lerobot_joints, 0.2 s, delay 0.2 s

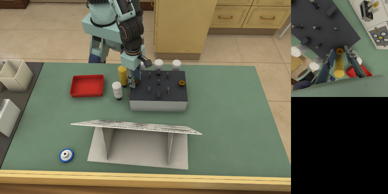R joints -30 23 20 117 -12 42 154, 318 312 125, 1 0 -100, 99 -10 1, 38. Torso joints 348. Camera 838 583 858, -51 -22 -83, -39 92 0
{"j1.pos": -30.0, "j2.pos": 22.9, "j3.pos": 20.3, "j4.pos": 116.8, "j5.pos": -11.8, "j6.pos": 41.8, "j7.pos": 153.6, "grip.pos": 28, "t1.pos": 348.0}

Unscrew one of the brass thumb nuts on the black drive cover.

{"j1.pos": -32.3, "j2.pos": 22.6, "j3.pos": 17.6, "j4.pos": 116.8, "j5.pos": -10.3, "j6.pos": 41.6, "j7.pos": 163.4, "grip.pos": 11, "t1.pos": 348.0}
